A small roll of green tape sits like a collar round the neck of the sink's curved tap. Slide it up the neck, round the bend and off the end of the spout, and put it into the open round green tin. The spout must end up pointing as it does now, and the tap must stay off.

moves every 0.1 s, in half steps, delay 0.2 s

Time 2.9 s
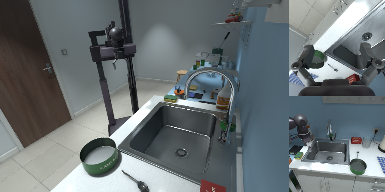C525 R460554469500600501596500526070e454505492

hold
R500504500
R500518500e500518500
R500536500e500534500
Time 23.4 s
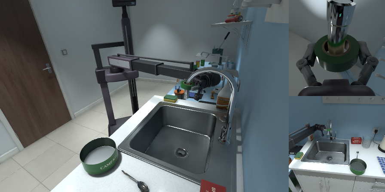C525 R543566405414494449550510414060e569569448

R500512500495500489500
hold
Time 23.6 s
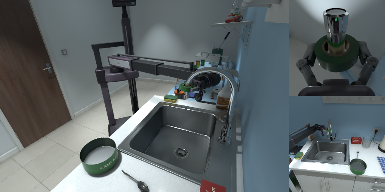C525 R543567405414498449551503414060e569569448

hold
hold
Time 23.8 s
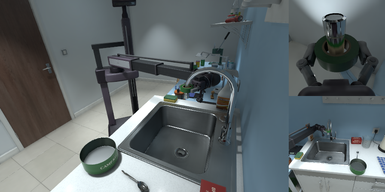C525 R543568405414500449551500414060e569569448

hold
R500500500
R500510500e500510500
R500526500e500526500
R500542500e500540500
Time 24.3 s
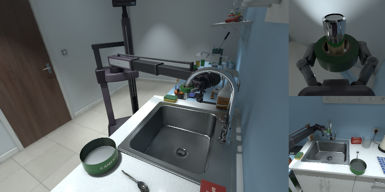C525 R543569405414500449551501414060e569569448

R500552500e500544500
R500558500e500546500
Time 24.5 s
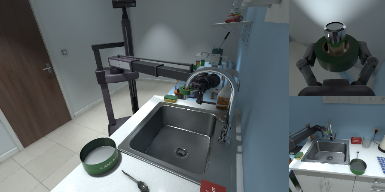C525 R543572405414500449551501414060e569571448

R500556500498500501500e500544500
R500548500e500544500
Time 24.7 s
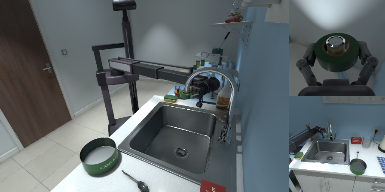C525 R543578405414501449551501414060e569576448

R500538500e500544500
R500520500e500528500
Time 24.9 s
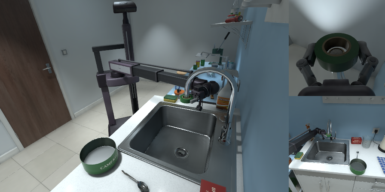C525 R543583405414502449551500414060e569581448

hold
hold
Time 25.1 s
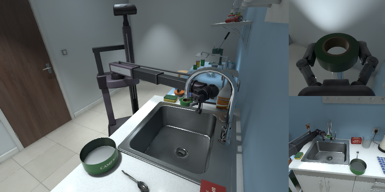C525 R543587405414500449551500414060e569586448

hold
hold
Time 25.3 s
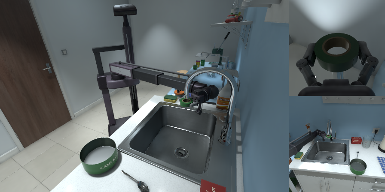C525 R543587405414500449551500414060e569587448

R497502503505500502500
R492502508511500504500
R486504513521500508500
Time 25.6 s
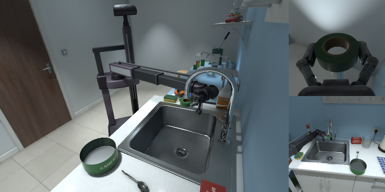C525 R543587405414500449551500414060e569587448

R481508517529500512500
R476508519534500514500
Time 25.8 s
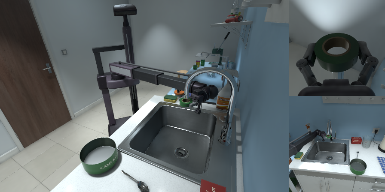C525 R543587406414500449551504414060e568587449

R474508520534500514500
R472510516536500513500
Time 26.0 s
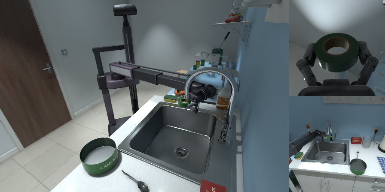C525 R541588408414502449550516415060e566587450

R471510514537500515500
R469508513537500515500
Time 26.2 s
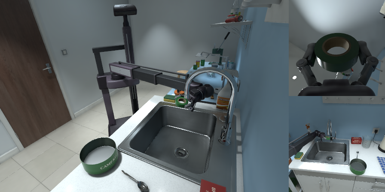C525 R538589410414504450549529418060e563587452

R467508514536500513500
R465508510534500514500
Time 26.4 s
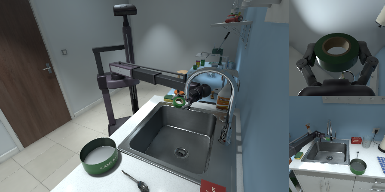C525 R535590411413506450547543423060e560587454

R465508509536498513500
R464510507536498513500
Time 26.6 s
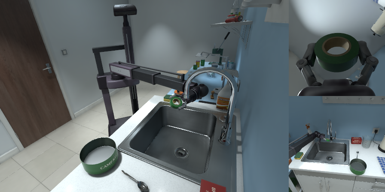C525 R531591413413508451545555429060e557587455

R461510506536500513500
R460510502536500513500
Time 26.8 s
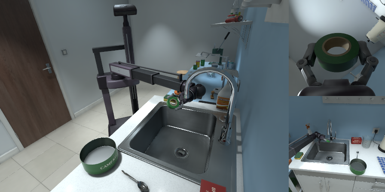C525 R527592414413510452542566438060e554587456

R459510500536500513500
R457508501536500513500
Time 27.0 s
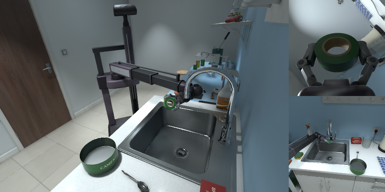C525 R523593414412512453538576448060e550587456

R454508500536500513500
R453510496537498510500
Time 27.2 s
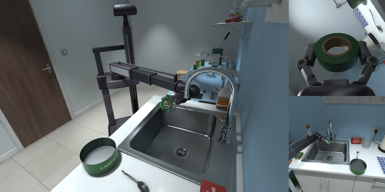C525 R519594414412514455535584459060e546587455

R452510494537498510500
R451508493535500511500
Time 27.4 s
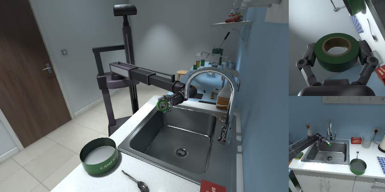C525 R514595414411516457530591471060e542587454

R449508492537500510500
R450510489537498510500
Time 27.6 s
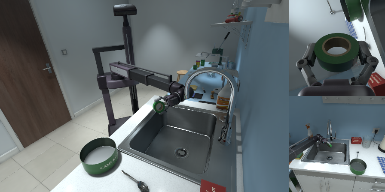C525 R509596414411518459527595484060e537587453

R447510488536498508500
R445510484536500508500
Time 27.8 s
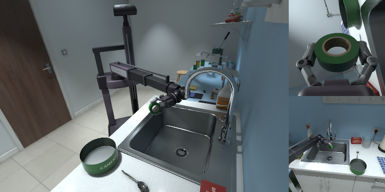C525 R503597413410520461523597497060e533587451

R445508482536500508500
R444508481538498508500
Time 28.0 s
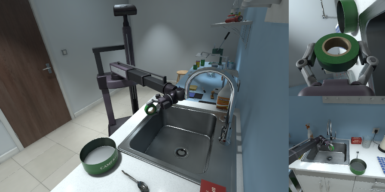C525 R497598411410522464520597511060e527587449

R443510479538498508500
R442510477537498506500
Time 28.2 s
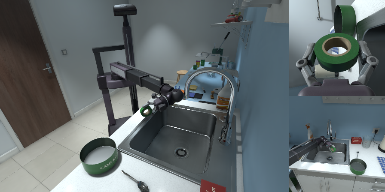C525 R491599409409524467517596525060e522587446

R441510475537498506500
R440508471537498506500
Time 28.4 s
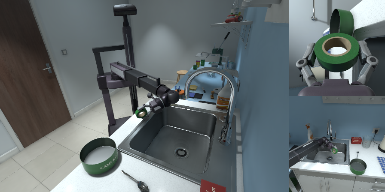C525 R485600407408526470514591538060e517587443

R439508469537498506500
R438510468538498503500
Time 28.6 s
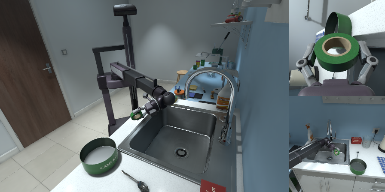C525 R479601404408529473512585551060e512587439

R438510466538498503500
R438508461538496501500
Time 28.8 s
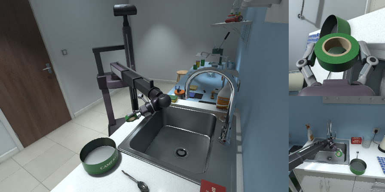C525 R472602401408530477510577563060e506587434

R439510459538496501500
R438508457538496501500
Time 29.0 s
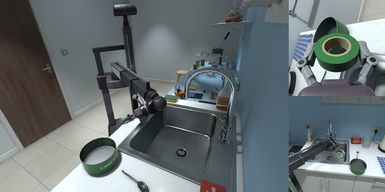C525 R465603397407533481508567573060e500587429

R436508453538496501500
R438510451539496499500
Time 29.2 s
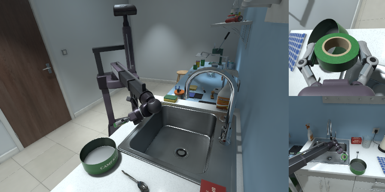C525 R459604393408535484507556582060e494587423

R438510446538496497500
R439508443536494498500
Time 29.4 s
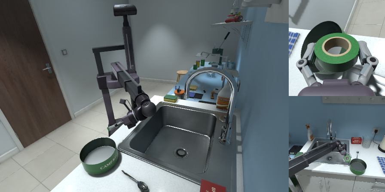C525 R452605388408537488506544590060e488587417

R440508441536492498500
R445508443533494497500
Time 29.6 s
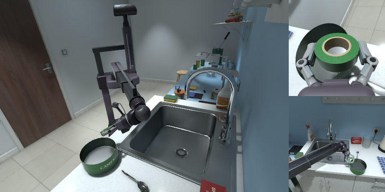C525 R445606382408539492505530595060e482587409

R455506450529494496500
R470504465521496498500
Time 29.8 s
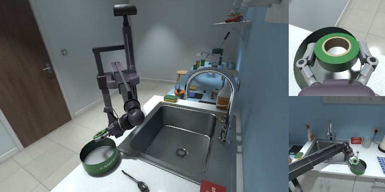C525 R438607376409541495502517598060e476587401

R482502479513496499500
R492500491
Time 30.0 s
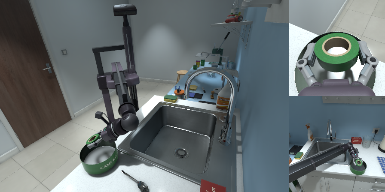C525 R433608370409542498501506600060e471587394

hold
hold
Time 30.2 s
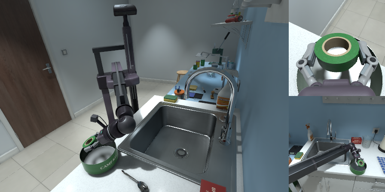C525 R431608367410543499499500600060e469587391

hold
hold
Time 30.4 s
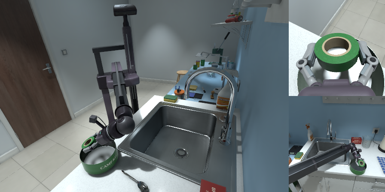C525 R431608367410543499499500600060e469587391

R500510500499500494500
R501522502500500485500
R502536504501502476500
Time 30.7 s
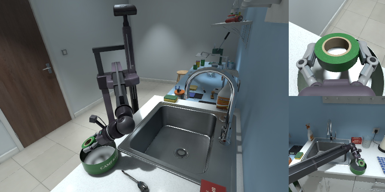C525 R431608367410543499499500600060e469587391

R504544505500502470500
R503548503500500465500
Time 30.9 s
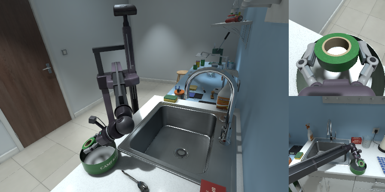C525 R431610367412547499499500600060e468587391

R503546501500500465500
R502542499501500467500
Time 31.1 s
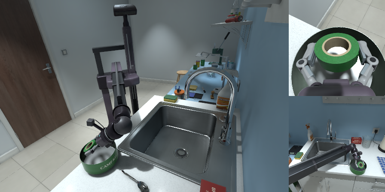C525 R431615367418557500500500600060e466587391

R502536499500500470500
R507526501499500477500
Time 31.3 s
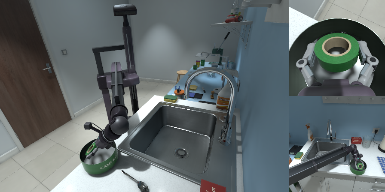C525 R432620368426567500500500600060e463587392

R512516502500500485500
R515512500500500489500
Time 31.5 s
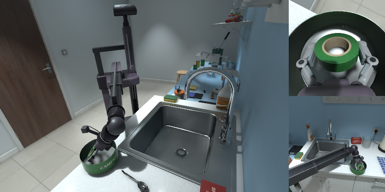C525 R432624367434575500500500600060e459587392

R516514497501500487500
R512514497500500489500
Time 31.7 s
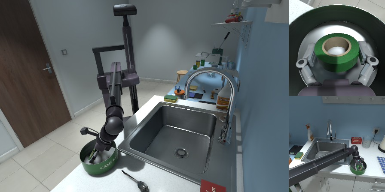C525 R433625368438578500500500600060e458587392

R506508499499500494500
R503502501
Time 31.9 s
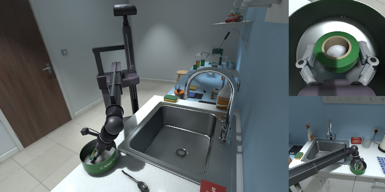C525 R434626368442581500500500600061e458587392

hold
hold
